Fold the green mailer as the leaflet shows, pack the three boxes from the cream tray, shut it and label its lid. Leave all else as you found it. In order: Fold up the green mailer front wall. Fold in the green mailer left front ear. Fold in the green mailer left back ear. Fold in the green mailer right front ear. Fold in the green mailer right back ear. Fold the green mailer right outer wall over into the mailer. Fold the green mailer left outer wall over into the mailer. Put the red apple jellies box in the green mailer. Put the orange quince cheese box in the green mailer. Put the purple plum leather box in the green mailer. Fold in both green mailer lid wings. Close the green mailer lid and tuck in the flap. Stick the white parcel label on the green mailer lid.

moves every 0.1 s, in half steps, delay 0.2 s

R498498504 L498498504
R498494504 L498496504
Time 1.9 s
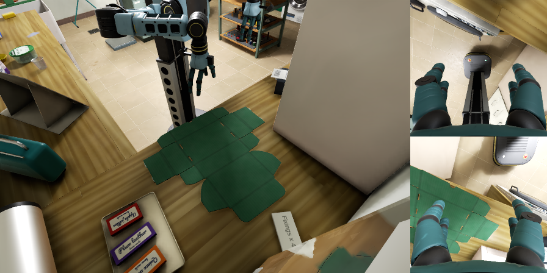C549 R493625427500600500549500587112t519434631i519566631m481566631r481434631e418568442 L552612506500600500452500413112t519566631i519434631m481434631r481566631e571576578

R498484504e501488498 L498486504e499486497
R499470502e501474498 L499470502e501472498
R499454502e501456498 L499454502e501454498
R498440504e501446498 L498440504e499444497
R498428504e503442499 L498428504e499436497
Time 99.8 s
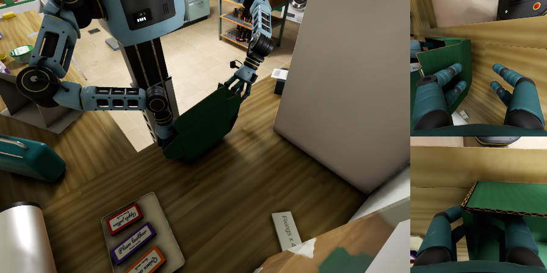C549 R464657370509599489578499563002t519489628i519508627m481506627r481487629e386580368 L523637413453580464564560549051t519532631i519465630m481469631r481531631e554576508

L433494458515500478500m500498500r500502500
L432504460518500477500m500498500r500502500
L435520463519500473500t500501500
L441534470519500469500
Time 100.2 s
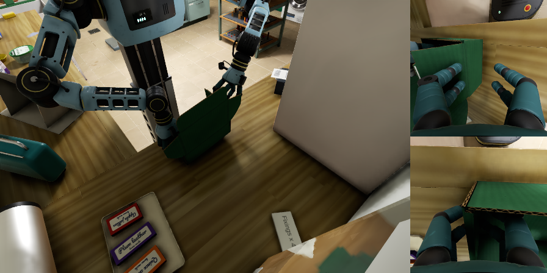C549 R464657370509599489577500563002t519489628i519507627m481506627r481487629e386580368 L513634406462588471570548553054t519534631i519464631m481466631r481533631e554577496

L450552480514498465500i500496501
L463562489511498463500t500499500i500499500m500500501r500499500
L475572503505498465500t500496499i500507499m500507499r500493499
L485574511503498467500t500490499i500516498m500516497r500485498
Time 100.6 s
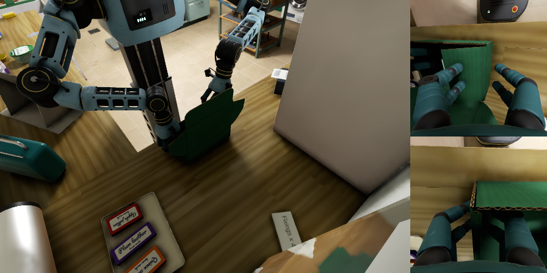C549 R464657370509599489577500563003t519489628i519508627m481506627r481488629e386580368 L505638402475595480575532557053t519535631i519466631m481467631r481534631e550579480

L492566514503498471500t500481496i500530492m500530491r500471492
L497554514506498474500t500479494i500533489m500531488r500469489
L497540512505498483500t500503501i500496501m500492502r500503501
L497528507505500489500t500506504i500486505m500483506r500507504
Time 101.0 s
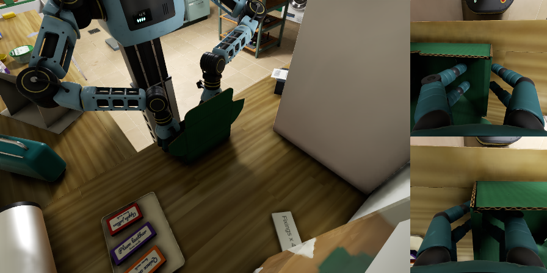C549 R464657370509599489577500563003t519489628i519508627m481507628r481488629e386580368 L501649401494598483579516559040t519528630i519472630m481476630r481527630e545583474

L500526506505500493500t500507504i500483505m500480506r500508503
L504512506504500495500i500495502m500494502r500503501
L505504509t500491497i500516496m500516496r500486496
L505500509t500481493i500531489m500531489r500473490
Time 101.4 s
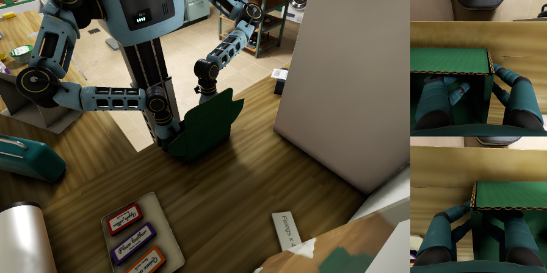C549 R464657370509599489577500563002t519489628i519508627m481507628r481488629e386580368 L501655402504599486580505560036t519526632i519474631m481474631r481526631e542585471

L505498509501500498500t500475488i500541479m500539479r500463481
Lt500475487i500539475m500538475r500461475
L502498505503500499500t500479489i500532479m500532479r500464477
L501496503503500499500t500479490i500527482m500529481r500465477
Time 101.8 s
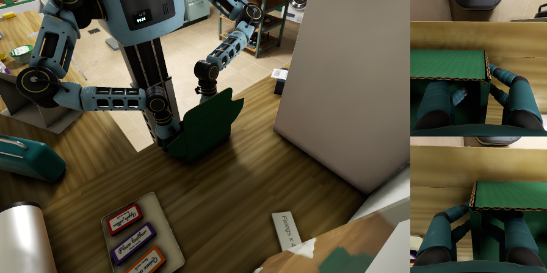C549 R464657370509599489577500563002t519489628i519507627m481507627r481488629e386580368 L502656403506599487579503561013t519516628i519487628m481488628r481516628e542585471

L501496503
L502496505i500528482m500529480
L502496505501500498500m500530479
L502496505
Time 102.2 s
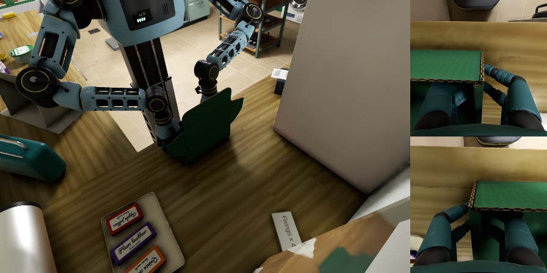C549 R464657370509599489577500563002t519489628i519507627m481506627r481488629e386580368 L503656404507599488579502561003t519512626i519493626m481493626r481512627e542585471

L502496505
hold
hold
L503498503
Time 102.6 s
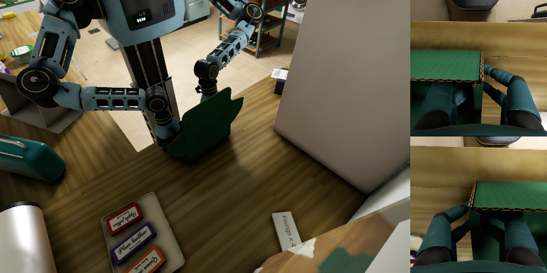C549 R464657370509599489577499563002t519489628i519508627m481507627r481488629e386580368 L503655404508599488579501561003t519511627i519492627m481492627r481511628e543585471

L503498503501500498500
Ri500470478m500467473r500537472
hold
Li500529480m500531478r500466475
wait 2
R497500501499500502500t500511495i500483491m500481489r500521489
Rt500501500i500501500m500501500r500501500
Rt500498500i500502500m500502500r500498500
Rt500496500i500503500m500503500r500496500
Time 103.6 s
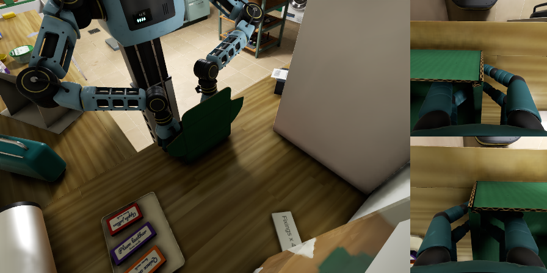C549 R464657370509599489577499563003t519489628i519508628m481507628r481488629e386580368 L503655404509599489579500561003t519511627i519492627m481492627r481511628e543584471

Rt500488501i500512501m500513501r500488501
Rt500486502i500518502m500519502r500486501
Ri500516502m500518502r500489501
Rt500494501i500509501m500510501r500494501
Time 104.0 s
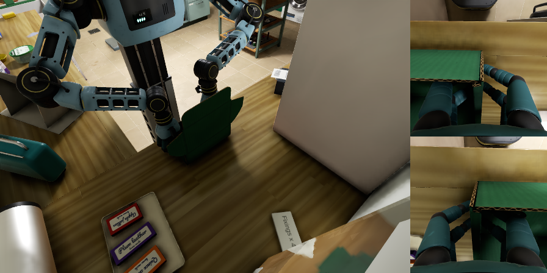C549 R464657370509599489577500563014t519483629i519514629m481513628r481483629e387580368 L503655404509599489579500561003t519511627i519492627m481492627r481511628e543584471

Ri500503501m500503501
hold
Rm500500501
Rr500499500
hold
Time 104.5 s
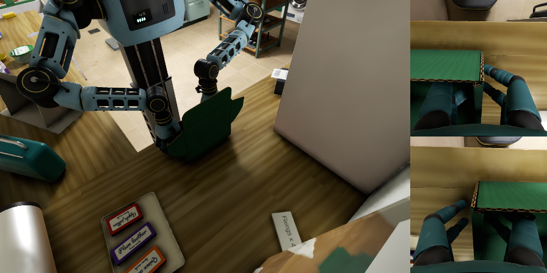C549 R464657370509599489577500563040t519472631i519528631m481529631r481472631e387580368 L504655404509599489579500561003t519511627i519492627m481492627r481511628e543584471

L498500504
L498502504i500529481r500465474
L499506502
R499498502 L499508502
R499494502 L499510502
R499482502 L501508503
R499464502 L501506503
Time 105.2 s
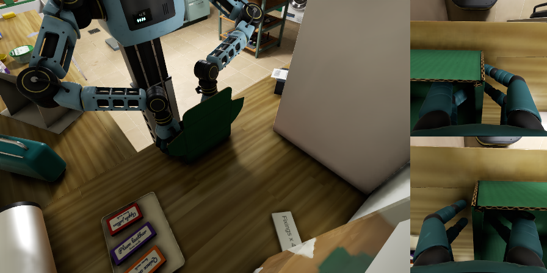C549 R464657370509599489577500563040t519472631i519528631m481529631r481471631e387580368 L503656404509599489579500561003t519511627i519492627m481492627r481511628e542585471

R501440503
R501414503
R505406504503500499500t500502500i500496499m500496499r500504499
R512416507509500495500t500507499i500488498m500488497r500511498e496466488
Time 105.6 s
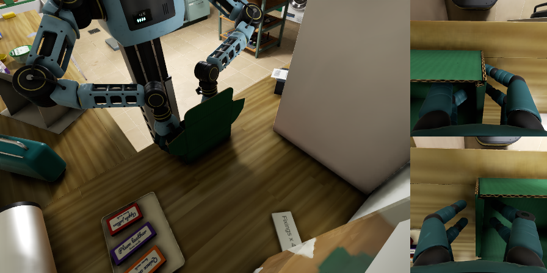C549 R464651370509599489577500563040t519472631i519528631m481529631r481471631e386578367 L504657404509599489579500561003t519511627i519493627m481493627r481511628e542585471

R528438511516500492500t500503500i500494499m500493499r500506499
R544458514522500487500t500514496i500479493m500479493r500521493
R562470518526500485500t500502500i500497500m500497500r500503500
R573478521528500483500t500511497i500483495m500484495r500516495 Li500528481r500465472
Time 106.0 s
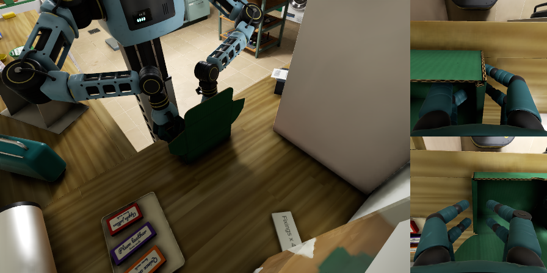C549 R466638371512599494577494563027t519477630i519520630m481520630r481479629e385573365 L504657404509599489579500561003t519511627i519493627m481493627r481511628e542585471

R583482525529500482500t500497502i500505503m500504503r500495503
R586484528529500482500t500505500i500493499m500493499r500507499
R584486532527500481500t500499503i500507504m500507504r500494504
R581490535525500480500t500505499i500493499m500494499r500507499
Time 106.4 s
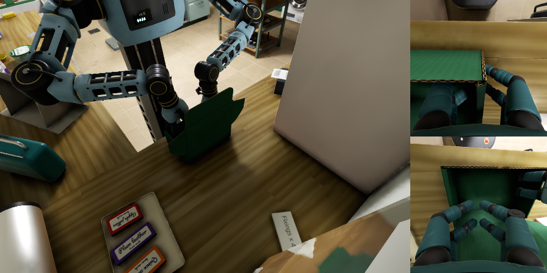C549 R477635374520598508576480561008t519485628i519509627m481509627r481490627e390574365 L504657404509599489579500561003t519511627i519493627m481493627r481511628e542585471

R581496539523500479500t500501502i500504503m500504503r500497503
R581502546522500479500t500506498i500492498m500492498r500507498
R583506551521500476500t500513494i500482491m500482491r500517491
R581508555519500475500t500503499i500496499m500497499r500503499
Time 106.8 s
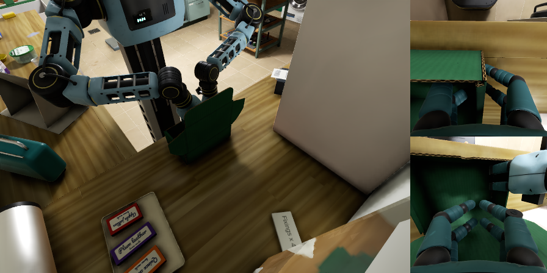C549 R493634380531592524573461556007t519487630i519510630m481510630r481490630e398578366 L504657404509599489579500561003t519511627i519493627m481493627r481511628e542585471

R578512553519500475500t500507498i500490495m500489495r500512495
R568514549517500474500t500499503i500502503m500501503r500498503
R552520536515502478500i500502503m500502503
R530530523t500501502i500501503m500500502r500499502
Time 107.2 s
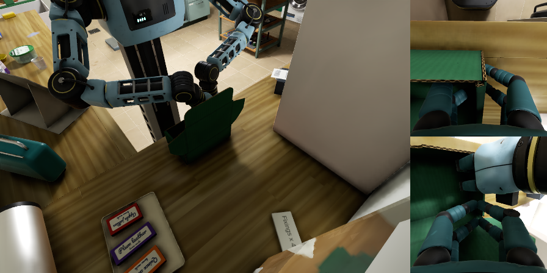C549 R506635388542584534567446551000t519492629i519504628m481506628r481494628e406583369 L504657404509599489579500561003t519511627i519493627m481493627r481511628e542585471

R511536511t500504500i500498501m500497501r500502501
R500536504t500505500r500504500
R496532500t500511495i500484492m500484492r500516493
R496528500t500515491i500477486m500477486r500522487 Li500527482m500530479r500464471
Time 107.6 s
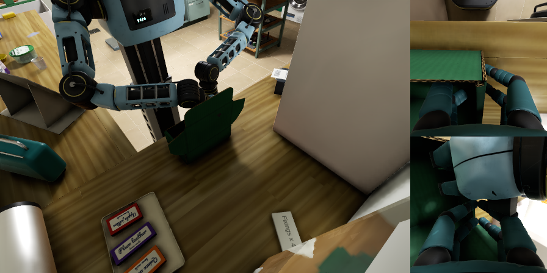C549 R512640392548579538563438548000t519492631i519506631m481507632r481492631e409587372 L504657404508599489579500561003t519511627i519493627m481493627r481511628e542585471

R496530500t500509495i500483491m500483491r500514493 L497498501
R496532500t500503499i500489495m500490495r500506498
R496530500t500501500i500489495m500490495r500503499
hold
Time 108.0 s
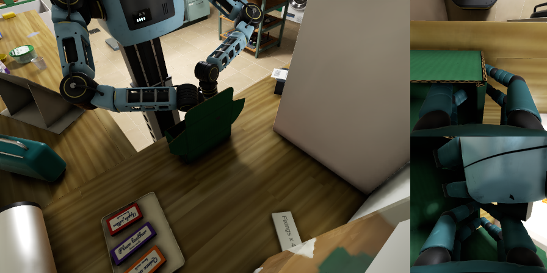C549 R511642392550578538562438548000t519498628i519508632m481508632r481498628e408589373 L504657404509599489579500561003t519511627i519492627m481492627r481511628e542585471

hold
hold
hold
Lt500483492i500525485m500528481r500467475
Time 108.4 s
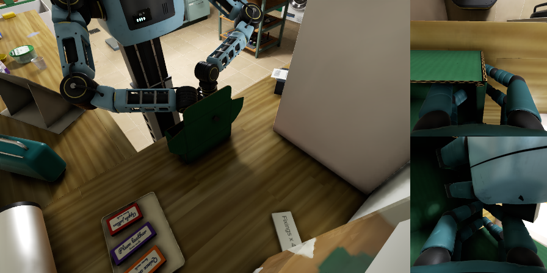C549 R511643391550578538562437547000t519502626i519511633m481511633r481501626e408589373 L504657404509599489579500561003t519511627i519492627m481492627r481511628e542585471

Lt500488495i500518491m500521488r500473482
Lt500493498i500512495m500515493r500478487
Lt500495499i500508497m500512495r500482490
Lt500497499i500505498m500509496r500484491
Lt500498499i500504499m500507497r500487493
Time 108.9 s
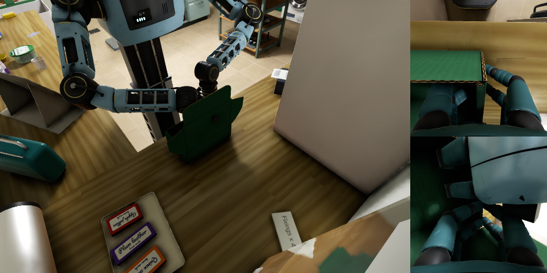C549 R511643391550578538562437547000t519502626i519511633m481511633r481501626e408589373 L504657404509599489579500561004t519512628i519492628m481492628r481511628e542585471

Li500503499m500506497r500489494
Lt500499500i500502500m500505498r500490495
Li500501499
Lt500500501m500504498r500491496
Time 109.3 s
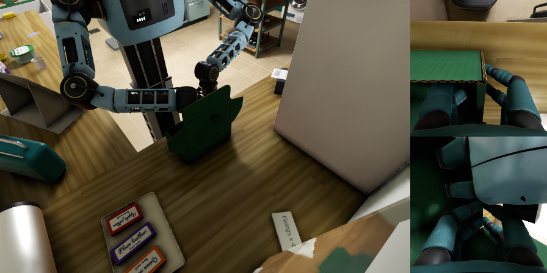C549 R511643391550578538562437547000t519501626i519511633m481511633r481501626e408589373 L504657405509599489579500561006t519512628i519491629m481491628r481512628e542585471

Li500501500m500503499r500493497
Lt500499500i500501500m500501500r500497499
Lt500500499i500499500m500499500r500501500
Lt500503499i500497500m500497500r500503500
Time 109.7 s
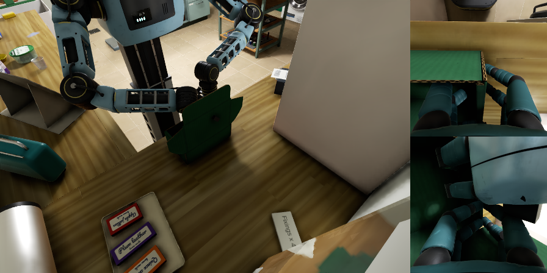C549 R511644391550578538562437547000t519501627i519511633m481511633r481501626e408589373 L504657405509599489579500561008t518513629i519490629m481491628r481512628e542585471

Lt500505500i500495500m500495500r500504500
Lt500514501i500484501m500485501r500514501
Lt500512502i500485502m500484502r500515502
Li500487502r500510502
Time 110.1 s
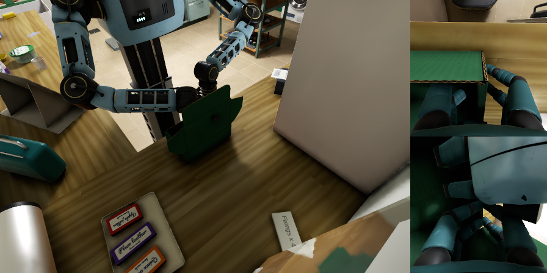C549 R511644391550578538562437547000t519501627i519511633m481511633r481501626e408589373 L503657404509599489579500561011t518515629i519488629m481489629r481515628e542585471

Lt500504501m500493501
Lm500496501r500502501
Li500498500
hold
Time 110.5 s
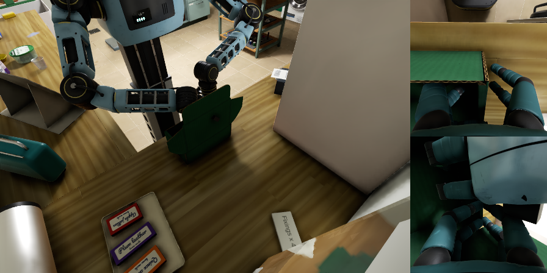C549 R511644391550578538562437547000t519501627i519511633m481511633r481501626e408589373 L503657404509599489579500561040t518528631i519473631m481473631r481528630e542585471

R499516502
R497502501
R496486500
R491466496496500505500
R483450495493500506500
R461442491487500516500t500503499i500487494m500487494r500505498 L497494503
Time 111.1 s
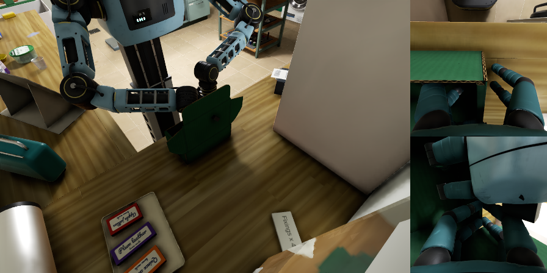C549 R511643391550578538562437547000t519500627i519511633m481510633r481500627e408589373 L503657404509599489579500561042t518529631i519471631m481471631r481530631e542585471

R438446488479500526500t500504498i500486493m500486493r500507497 L496488505
R416454483473498534500t500505498i500485493m500485493r500508497 L497472503e508484497
R403460478469498539500t500506498i500483492m500484492r500509496 L499454502e513476494
R394466468468500541500t500507497i500482491m500483491r500511495e473442472 L500428500
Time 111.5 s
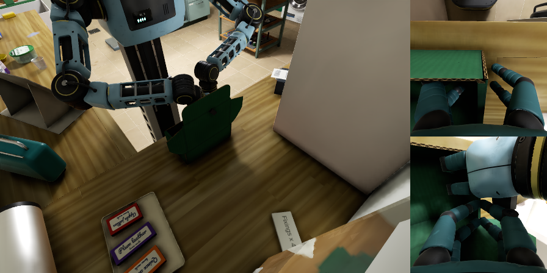C549 R507636390545582535565443550000t519496629i519508632m481508632r481497629e405584369 L504657404509599489579500561042t518529631i519471631m481471631r481530631e542585471

R389472459468500541500t500505498i500484493m500485493r500509496e469448476 L499406502
R381476452470500542500t500499500i500493497m500494497r500501500 L502400505502506501500
R377480446470500542500i500494497r500499500 L504408510504512502500m500501500
R379486442474500537500t500498500i500496497m500496498r500498500 L513428520506524502500t500496500i500506499m500507499r500494499
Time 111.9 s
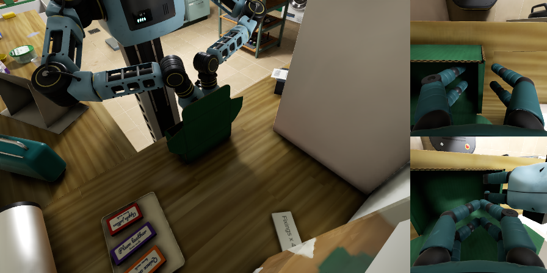C549 R489630385525595518575470558000t519496629i519507632m481508632r481497629e400576365 L504647404509599488579500561042t518529631i519471631m481471631r481530631e545580470

R385488438479500530500t500495501i500502499m500502499r500495501 L520446532507534503500t500498500i500503500m500502500r500497500
R392490437485500520500t500492501i500506499m500506500r500493501 L530462544508544501500t500494499i500510498m500510498r500490498
R396492436t500492501i500507500m500507500r500493501 L535468551508548501500t500499500i500501500m500499500r500499500
R398492437t500494500i500507500m500507500r500493500 L539472559508550501500m500499500
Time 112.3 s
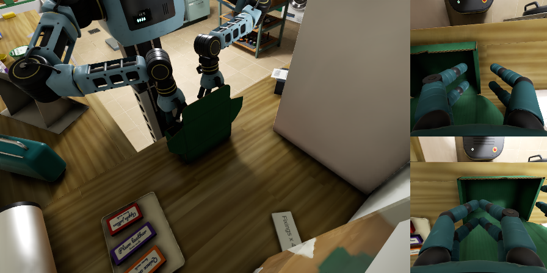C549 R470627375505600504579494561000t519493630i519507631m481507631r481493630e391570363 L505633407506599490585500552037t518527631i519474631m481475631r481527631e549574473

R401492436t500495500i500506500m500506500r500494500 L544472563510550502500i500498501m500498501r500502501
R404492438t500496500i500505500m500505500r500495500 L545474570510548502500t500499501
R407494436t500495500i500506500m500506500r500494500 L550476574510548502500t500498500i500501500m500501500r500499500
R408494439i500504500m500504500r500496500 L553480577510548502500t500495499i500507498m500508498r500493498
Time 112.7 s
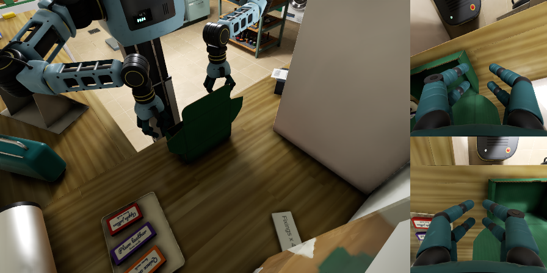C549 R453626364501600500579499561014t519484631i519515631m481515631r481485631e376565365 L511628415503600493596499527034t518525631i519476631m481475631r481525631e554570482

R411494438t500496500i500505500m500505500r500495500 L555484578510548502500t500499500i500502500m500501500r500498500
R412494441t500497500 L545488566508540501500t500496499i500505499m500505499r500495499
R417496443 L531492547506528502500t500501501i500498501m500498501r500502501
R439496458 L517494526
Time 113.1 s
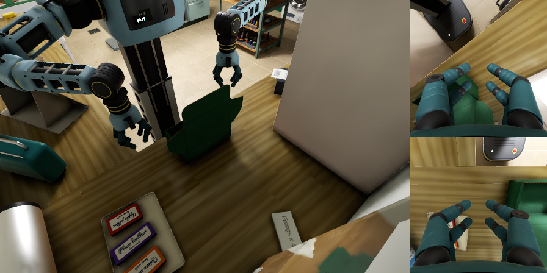C549 R438625354501600500579499561025t519479631i519520631m481520631r481479631e363560370 L520625427501600497600499500027t518522631i519479630m481479630r481521630e558565495

R464498477 L508498512
L502500505503502499500t500501500
L501500503m500499500
hold
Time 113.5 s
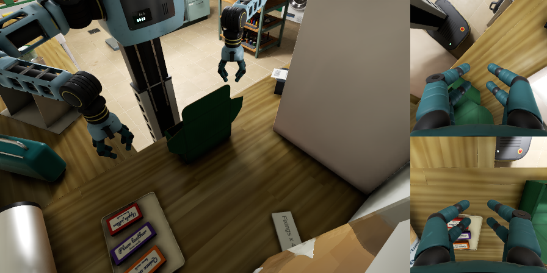C549 R427624346501600500579499561029t519477631i519523631m481523631r481477631e357557374 L524624433500600499599500487029t518523631i519478631m481478631r481523631e559563502

hold
hold
hold
hold
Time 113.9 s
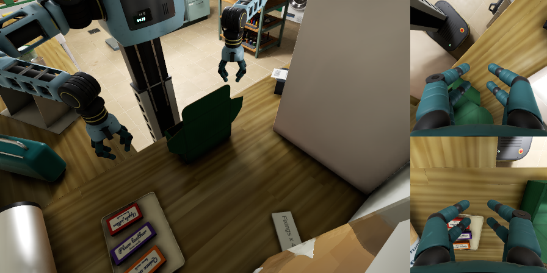C549 R427624346500600500579500561029t519477631i519523631m481523631r481477631e356557374 L524624433500600500599500487030t518523631i519477631m481477631r481523631e559563501

L500500504
R501498503
L500502504
hold
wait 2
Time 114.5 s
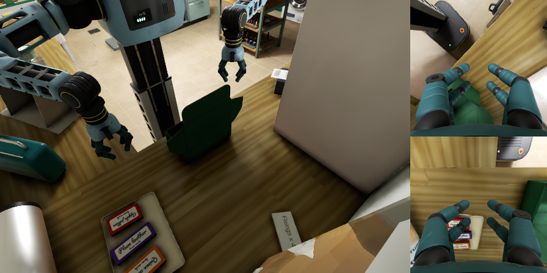C549 R427624346500600500579500561029t519477631i519523631m481523631r481477631e356557374 L524624433500600500599500487030t518523631i519477631m481477631r481523631e559563501

Rt500499500i500501500m500501500
Rt500490502i500510502m500510502r500491502
Rt500468501i500533501m500533501r500467501
Rt500448493i500555492m500556491r500444491
Rt500444483i500556484m500557483r500442483
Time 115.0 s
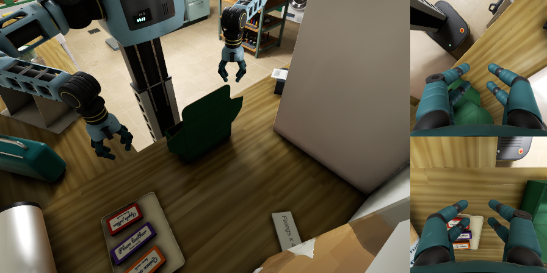C549 R427624346500600500579500561034t519475631i519525632m481525632r481476631e356557374 L524624433500600500599500487030t518523631i519477631m481477631r481523631e558564501

Rt500462483i500544480m500544480r500456480
Rt500479486r500476485
hold
Ri500504496
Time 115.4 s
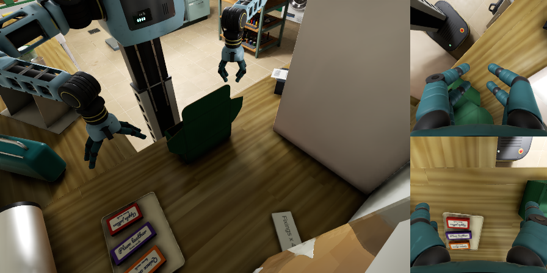C549 R427624346500600500579500561112t519414620i519583622m481584621r481416621e356557374 L524624433500600500599500487030t518523631i519477631m481477631r481523631e558564501

R499500502t500502502i500498501m500498502r500502501 L496496505500502500500
R495504491t500504503i500495504m500495504r500505504 L474484517500512500500
R489510480i500497502m500496502r500503502 L446470532500526500500
R484514470t500503502i500497502m500497502r500503502 L437468537500528500500
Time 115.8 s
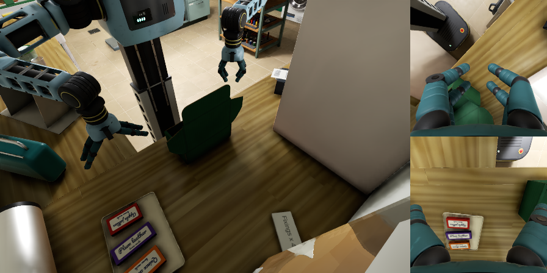C549 R427624346500600500579500561112t519407614i519592615m481593614r481407614e356557374 L524624434500600500599500486030t518523631i519477631m481477631r481523631e558564501

R482516465t500504503i500497502m500498501r500504503 L449476531500524500500
R480516464i500496502m500496502r500504502 L471486518
R483516463500498500500t500505503i500494504m500493505r500507505 L487494510
R483516463t500503501i500498501m500497502r500502501
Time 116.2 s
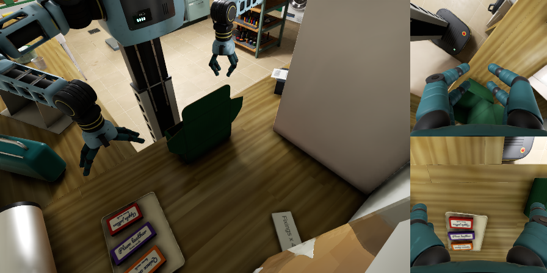C549 R424627341500600500579499561112t519412618i519588618m481589617r481412618e357557374 L515619438501600500596499473030t518523631i519477631m481477631r481523631e559563501

R485516464t500504503i500493505m500492505r500508505
R482514465t500513508i500478511m500478511r500522511
R480514464t500504502i500497501m500497501r500503501
R480516464t500502501i500499500m500499500r500500499
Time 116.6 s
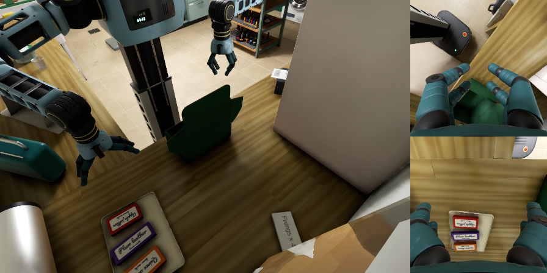C549 R422630334500600501579499562112t519417621i519582622m481582622r481418622e357558373 L514619439500600500596500471030t518523631i519477631m481477631r481523631e559563501

R482516465t500501501i500502499m500503499r500497499
R482516465497498501500t500502502i500499501
R484514465
R486510475
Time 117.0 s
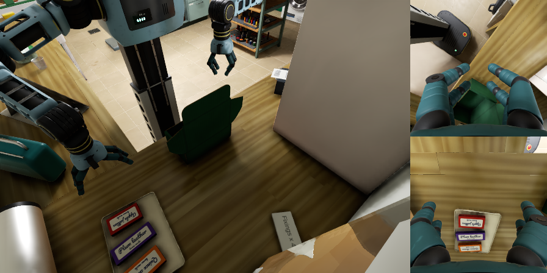C549 R419632328500600501579499562112t519423625i519576625m481577625r481423624e359559373 L514619439500600500596500471030t518523631i519477631m481477631r481523631e559563501

hold
hold
hold
hold
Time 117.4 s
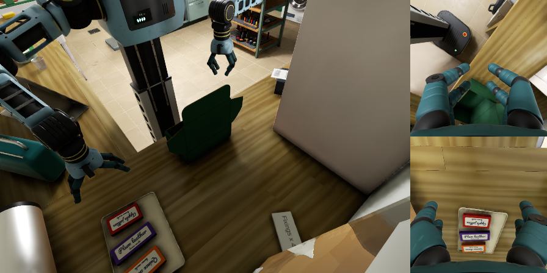C549 R417634324500600500578500562112t519424626i519575626m481576625r481424626e360560372 L514619439500600500596500471030t518523631i519477631m481477631r481523631e559563501

B502500500
B510500500
B522500500
B534500500
B543500500
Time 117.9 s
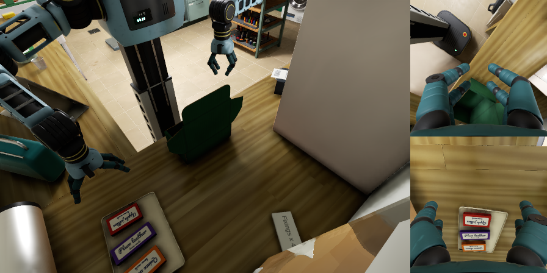C549 R417634323500600500578500562112t519424626i519575626m481576626r481424626e361560371 L515619438501600500596500471030t518523631i519477631m481477631r481523631e560563500

B549500501
B551500501
B550500500
B545500500
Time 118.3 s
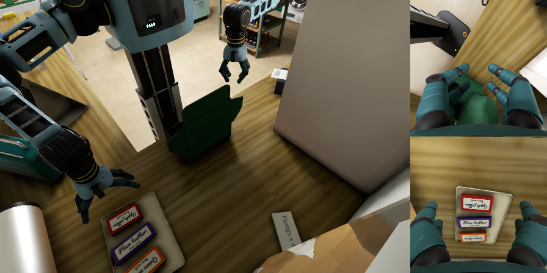C549 R428634310500600500578500563112t519424626i519575626m481576626r481424626e371560358 L525619425500600500596500471030t518523631i519477631m481477631r481523631e570563487

B537500500
B526500500
B514500500
hold
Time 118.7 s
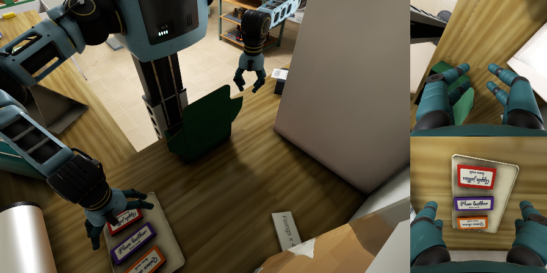C549 R440635294500600500578500563112t519424626i519575626m481576626r481424626e382560343 L537619409500600501596500472030t518523631i519477631m481477631r481523631e581563472

hold
hold
hold
hold
